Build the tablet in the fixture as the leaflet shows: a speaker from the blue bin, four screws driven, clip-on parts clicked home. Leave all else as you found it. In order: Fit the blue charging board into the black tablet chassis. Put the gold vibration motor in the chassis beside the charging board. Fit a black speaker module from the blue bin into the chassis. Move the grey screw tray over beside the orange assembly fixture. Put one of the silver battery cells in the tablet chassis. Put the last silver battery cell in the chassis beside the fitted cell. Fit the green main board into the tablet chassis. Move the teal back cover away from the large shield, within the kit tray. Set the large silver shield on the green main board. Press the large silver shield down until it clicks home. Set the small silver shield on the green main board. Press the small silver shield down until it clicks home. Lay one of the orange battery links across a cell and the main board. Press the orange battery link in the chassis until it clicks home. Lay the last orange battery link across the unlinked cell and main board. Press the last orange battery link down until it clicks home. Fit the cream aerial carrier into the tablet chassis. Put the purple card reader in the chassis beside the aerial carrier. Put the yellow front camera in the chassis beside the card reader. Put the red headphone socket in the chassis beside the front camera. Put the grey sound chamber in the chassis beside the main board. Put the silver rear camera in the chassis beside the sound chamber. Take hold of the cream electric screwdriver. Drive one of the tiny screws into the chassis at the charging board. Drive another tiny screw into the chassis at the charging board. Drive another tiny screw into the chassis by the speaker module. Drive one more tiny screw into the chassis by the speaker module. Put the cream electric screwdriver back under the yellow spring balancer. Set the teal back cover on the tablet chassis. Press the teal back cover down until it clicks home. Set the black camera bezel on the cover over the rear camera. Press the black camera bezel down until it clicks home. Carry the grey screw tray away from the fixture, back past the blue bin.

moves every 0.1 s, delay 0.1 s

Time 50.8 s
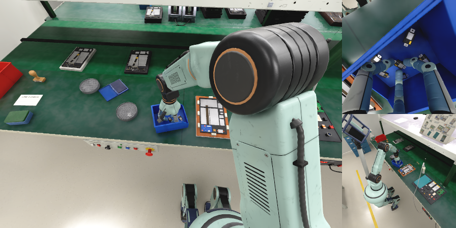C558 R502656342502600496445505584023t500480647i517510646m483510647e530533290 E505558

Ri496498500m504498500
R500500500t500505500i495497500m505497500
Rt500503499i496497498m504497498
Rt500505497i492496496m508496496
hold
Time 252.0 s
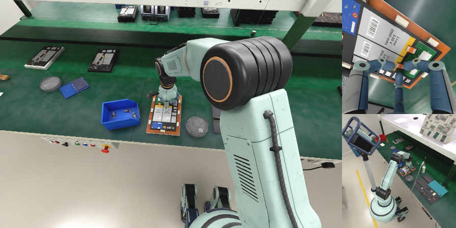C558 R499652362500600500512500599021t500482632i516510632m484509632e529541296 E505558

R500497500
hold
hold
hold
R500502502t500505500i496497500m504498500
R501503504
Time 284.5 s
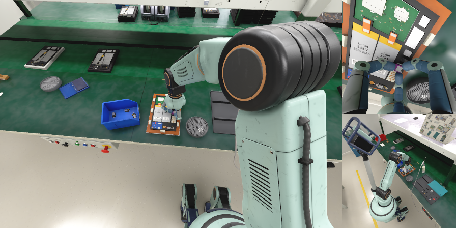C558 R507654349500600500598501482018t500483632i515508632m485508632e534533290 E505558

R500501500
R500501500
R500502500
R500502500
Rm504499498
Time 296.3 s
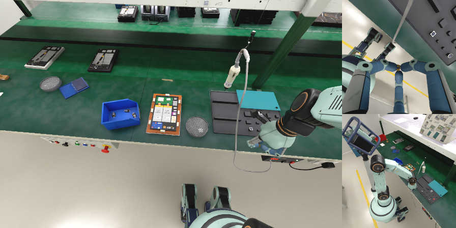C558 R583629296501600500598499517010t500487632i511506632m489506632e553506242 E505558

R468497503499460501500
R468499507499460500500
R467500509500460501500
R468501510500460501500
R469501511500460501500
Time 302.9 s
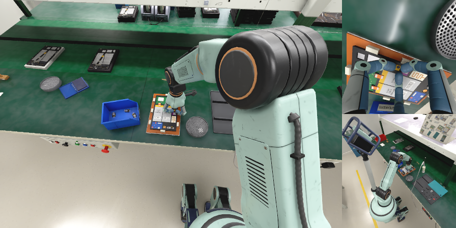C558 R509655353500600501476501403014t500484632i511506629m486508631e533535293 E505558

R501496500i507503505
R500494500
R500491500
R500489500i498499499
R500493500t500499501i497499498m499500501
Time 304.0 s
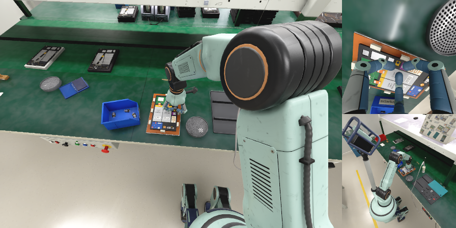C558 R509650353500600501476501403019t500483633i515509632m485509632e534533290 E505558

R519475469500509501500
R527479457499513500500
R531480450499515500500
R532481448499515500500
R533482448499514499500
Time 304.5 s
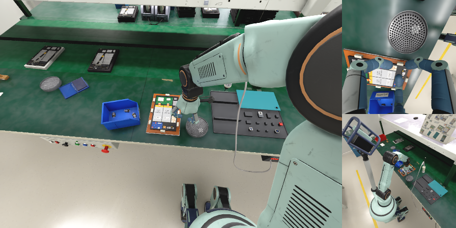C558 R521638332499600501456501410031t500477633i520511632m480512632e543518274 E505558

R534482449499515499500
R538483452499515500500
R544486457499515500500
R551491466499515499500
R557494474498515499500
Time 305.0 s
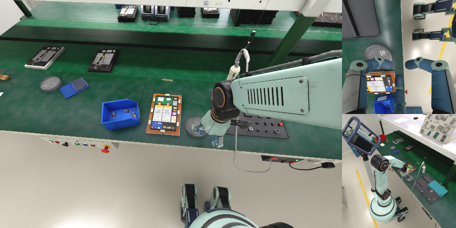C558 R542629306499600502433500426031t500477633i520511632m480512632e553507247 E505558

R560497481498514499500
R563500485499515499500
R563501487499515499500
R563501488499514498500
R564501491499514498500
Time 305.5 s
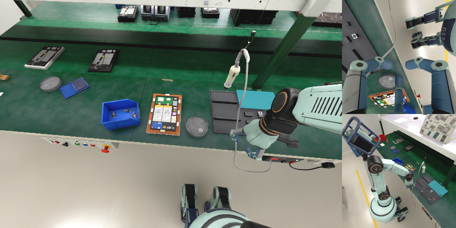C558 R574628296498600501415499447031t500477633i520511632m480512632e552505237 E505558

R566503495499515498500
R563507506499515498500
R559511517500515499500
R554515530500515499500
R547517540500515499500
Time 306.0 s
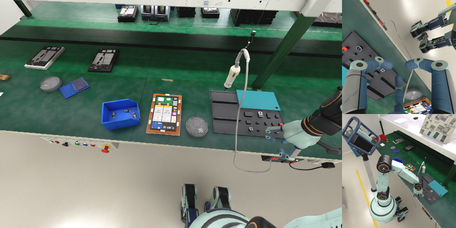C558 R606632298498600501404498473031t500477633i520511632m479512632e560509252 E505558

R542519545500515498500
R541520547500515498500
R541520548500515499500
R538520545501514500500
R531521537501512499500
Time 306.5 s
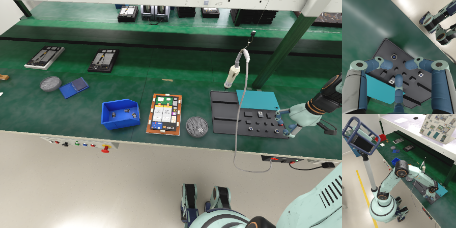C558 R629642322499600499400499500031t500477633i520511632m479512632e580522273 E505558

R522521527501509499500
R512518515501505499500
R505514506
R501507501
hold
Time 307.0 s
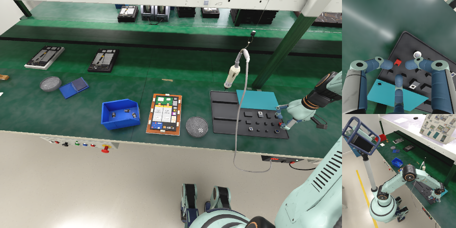C558 R638651331500600500401500511031t500477633i520511632m479512632e589534283 E505558

hold
hold
hold
R500504501t500505500i496498500m504498500
R500508501
R500509501m504498500
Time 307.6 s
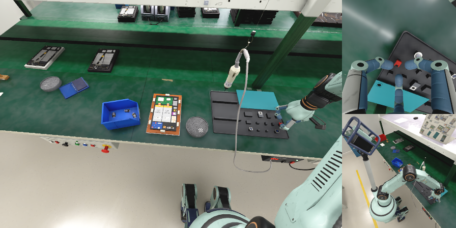C558 R638652331500600500401500511027t500479633i518511632m481511632e590535283 E505558

R500508500t500502499i498499499m502499499
R500506500t500499500i499500500m500500501
R500504500t500501499i497498499m503499499
R500503500t500499500i500500501m500500501
R500503500
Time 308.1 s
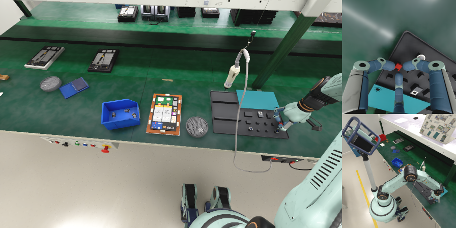C558 R638655332500600500401500511020t500482632i515509632m484509632e591537285 E505558

R500502500t500500501
R500501500
Rt500505500i495497500m505497500
Rt500505500
Rt500505500
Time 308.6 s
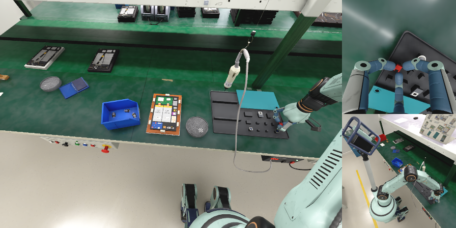C558 R638656332500600500401500511016t500484633i514508633m486508633e591537285 E505558

Rt500500499i498499498m502499498
Rt500502497i496498496m504498496
Ri495497496m505497496
hold
hold
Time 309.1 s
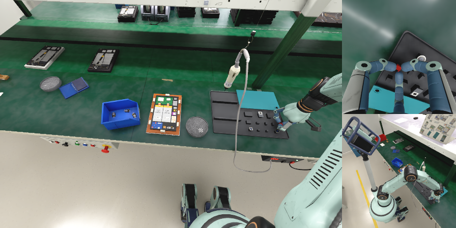C558 R638656332500600500401500511013t500485632i512507632m488507632e591537285 E505558

Ri497498498m503498498
R500499500
hold
R500498500
R500497500
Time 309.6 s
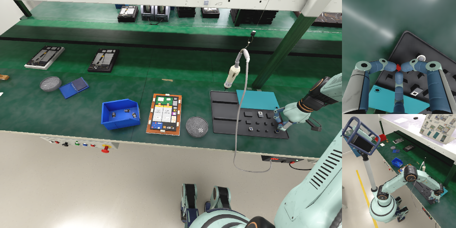C558 R638656332500600500401500511013t500485632i512507632m488507632e591537285 E505558

R500495500
R501493500
R501492500
R500490500
R499490500
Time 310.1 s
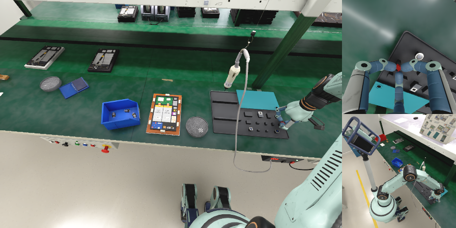C558 R638652332500600500401500511012t500485632i511507631m488507632e590536284 E505558

R500493500
Rt500503498i498498499m503497498
hold
hold
hold
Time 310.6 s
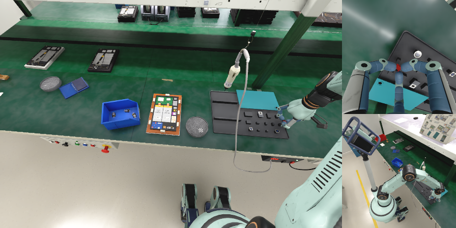C558 R638650331500600500401500511013t500485632i512506631m488507632e589534283 E505558

R495488497500501500500
R488476492500504500500
R476469483500508500500
R465467475500511501500
R460466471499513501500
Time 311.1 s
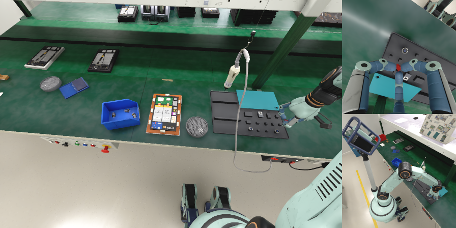C558 R630640326500600501402500520012t500485632i512506631m488507632e583527278 E505558

R458467470499514501500
R458468471499513501500
R457467470499513500500
R457467470499513500500t500504498i499499500m502496498
R456468471499514501500
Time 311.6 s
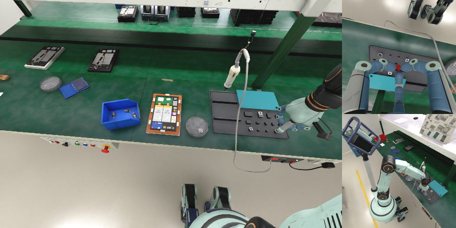C558 R607622311501600501410501543012t500485632i512506632m488507632e564511257 E505558

R452471477499514502500
R448476484499513501500
R444483494499513501500
R440489503500514502500i497498499
R439496511500513502500
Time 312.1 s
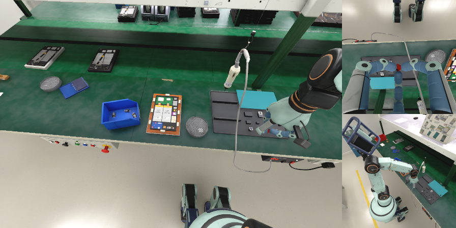C558 R579609303501600500424500565013t500486632i512507632m487506632e549505234 E505558

R441501517500513501500
R443506523500514502500
R446512527500514502500
R450519532500513502500
R454524536500513502500
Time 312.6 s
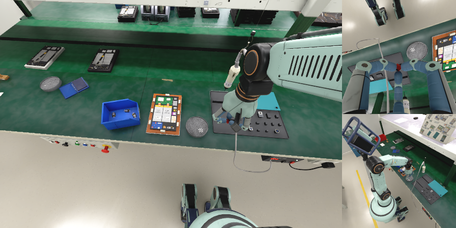C558 R549612314501600500443500582013t500486632i512507633m487506632e554505237 E505558

R459528539500513501500t500503498i497497498m504498498
R462531539500514501500
R464531540501514501500
R464532540501513501500
R464532540501513501500
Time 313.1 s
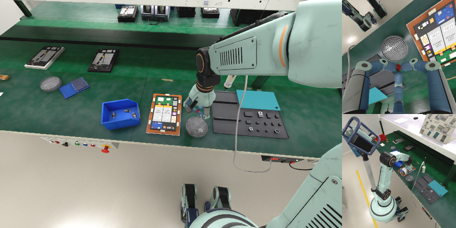C558 R529627335501600499465501594012t500486632i512506633m487506632e548513265 E505558

R464532540501513501500
R464533540501513501500
R466533537501513501500
R474533528501511501500
R486529516501507501500
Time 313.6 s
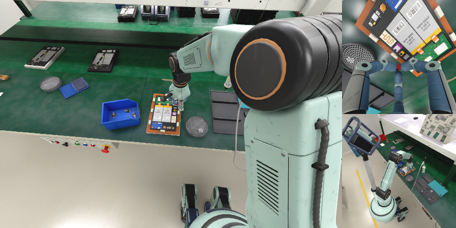C558 R511645356500600499488501599012t500486632i512506633m487506632e537530288 E505558

R494522507
R498515502i497498498m504499498
R499507501
R500503500501500500500
R500501500
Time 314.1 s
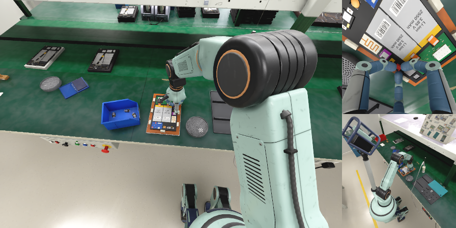C558 R509653359500600500493500600012t500486632i512506632m487506633e534538295 E505558

hold
hold
R501501501500508500500
R502502501500514500500
R501503500500511500500
R500502500
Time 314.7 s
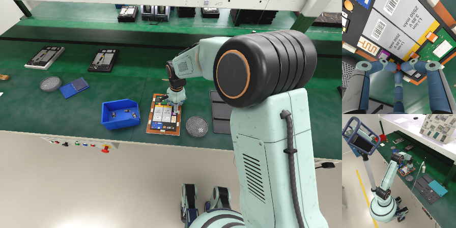C558 R509654359500600500503500600012t500486632i512506632m488506633e534538295 E505558

R500501500
R500501500
R500502500
hold
R500502500
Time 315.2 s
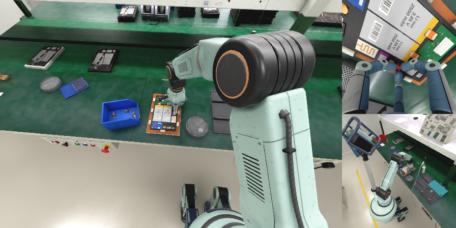C558 R509655359500600500507500600012t500486632i512506632m488506632e533538295 E505558

R500503500
hold
hold
hold
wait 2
R501502500
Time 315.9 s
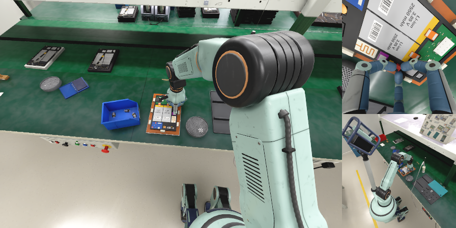C558 R509655359500600501507499600012t500485632i512506632m488506632e533538296 E505558

R502502499
hold
Rt500502498i497499499m502499499
Rt500501500i499500500m501500500
Rt500499500i501500500m499500500
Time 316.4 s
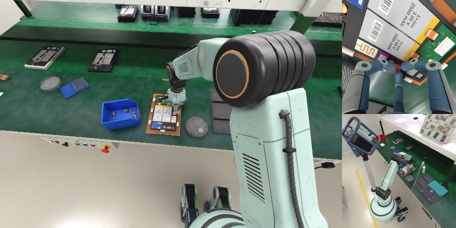C558 R509655359500600501507499600012t500485632i513506632m488506631e534538295 E505558

Rt500496500i502501500m497502500
Ri503502499m496502500
hold
Rt500497501i501501500
hold
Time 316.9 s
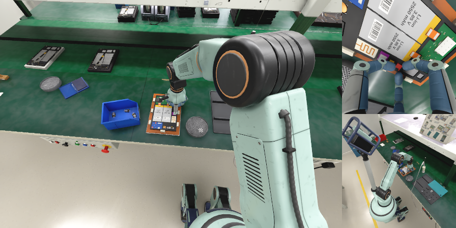C558 R509655359500600500507500600019t500483631i516508632m485508631e534538295 E505558

hold
Rt500498502
Rt500498502
hold
Rt500497502
hold
R500500500
R500498500
R500495500t500498502
R500493500t500500501
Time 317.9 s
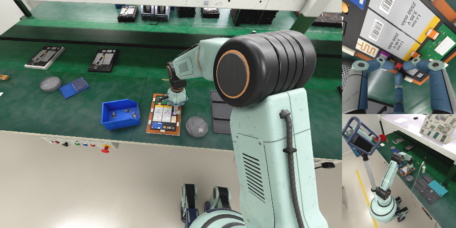C558 R509654359500600500507500600022t500479633i516508632m485508631e534538295 E505558

R500490500t500502499i500501500m499501500
R499490500m499501501
R499493500
R500498500
hold
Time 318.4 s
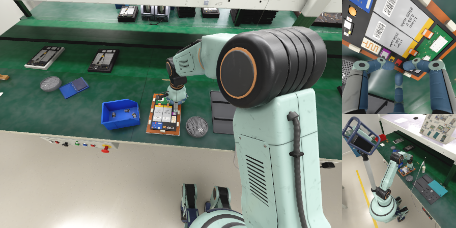C558 R509650359500600500507500600022t500481632i516509632m484509632e534536294 E505558

hold
hold
R504488494t500490500i509505500m491505500
R511477486
R521473473
R530474461
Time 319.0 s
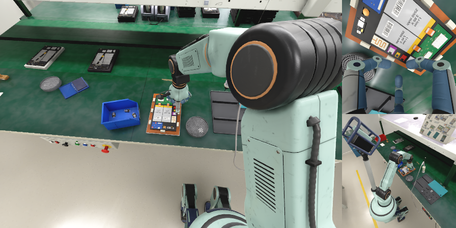C558 R512644355500600501507499600038t500472632i523513632m477513632e536532290 E505558

R535476454
R536477453
R535477454
R535477453
R536477453
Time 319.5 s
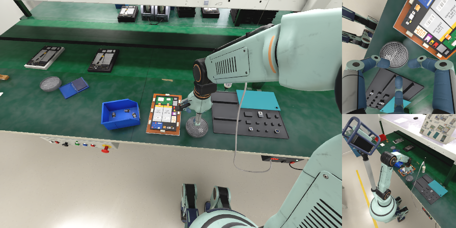C558 R530631330499600501507499600042t500471632i525514632m475514632e547514267 E505558

R537477453
R540479455
R543482460
R549487465
R555491470
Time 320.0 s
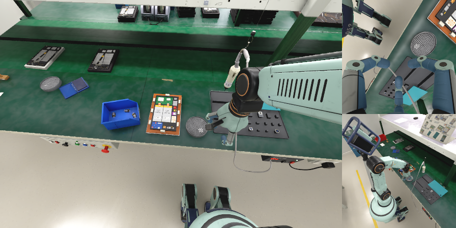C558 R552620306499600501507499600042t500471632i525514632m475514632e554505238 E505558

R559496477
R561500484
R561505495
R559510507499500498500
R552517524
